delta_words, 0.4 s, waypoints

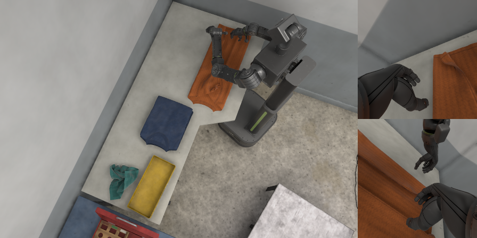R 373 1955 1200, 0 100 0, -88 0 47, 40, tips 12 13 104, 18 66 106, 3 66 106, -10 66 102, -23 67 92. L 200 1955 1238, 1 100 0, 24 0 -97, 40, tips 13 -13 104, 17 -66 105, 3 -65 105, -10 -66 102, -23 -68 91. Base. Camera 2825, -3 96 28, 100 3 0

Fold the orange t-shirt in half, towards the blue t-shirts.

R near 1 tipaway 0 open 1t500500500i500500499l499499499 L near 1 tipaway 0 close 1t500501500i500500500m500500501r500501500l500500500 B506468422
